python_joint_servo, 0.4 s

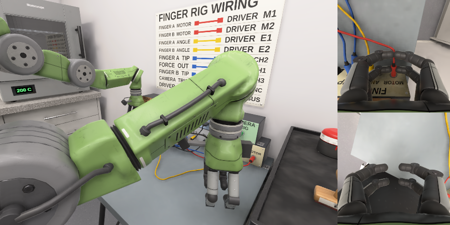R joints 18 -40 75 76 122 145 72, 381 -294 80, 0 0 -100, 85 53 0, 20, tips 18 -18 130, 18 18 131, -18 18 131, -18 -18 131. L joints 10 38 20 33 144 110 44, 642 293 22, 0 0 -100, 1 100 0, 0, tips 18 7 132, 18 -6 131, -18 -10 130, -18 11 130. Torso joints 733. Base. Camera 86 -402 370, 72 61 -32, 65 -76 1
right.servo_j([0.314, -0.693, 1.305, 1.335, 2.132, 2.538, 1.251])
right.gripper.move(0.020)
right.move_thumb(0.018, -0.018, 0.130)
right.move_index(0.018, 0.018, 0.131)
right.move_middle(-0.018, 0.018, 0.131)
right.move_ring(-0.018, -0.018, 0.131)
left.servo_j([0.168, 0.659, 0.350, 0.572, 2.516, 1.928, 0.771])
left.gripper.move(0.000)
left.move_thumb(0.018, 0.007, 0.132)
left.move_index(0.018, -0.006, 0.131)
left.move_middle(-0.018, -0.010, 0.130)
left.move_ring(-0.018, 0.011, 0.130)
torso.move(0.733)
base.move(0.000, 0.000, 0.000)

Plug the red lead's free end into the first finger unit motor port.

right.servo_j([0.315, -0.696, 1.305, 1.338, 2.133, 2.537, 1.251])
left.servo_j([0.168, 0.647, 0.367, 0.582, 2.507, 1.943, 0.761])
left.gripper.move(0.019)
left.move_thumb(0.018, 0.019, 0.131)
left.move_index(0.018, -0.019, 0.131)
left.move_middle(-0.018, -0.019, 0.131)
left.move_ring(-0.018, 0.019, 0.131)
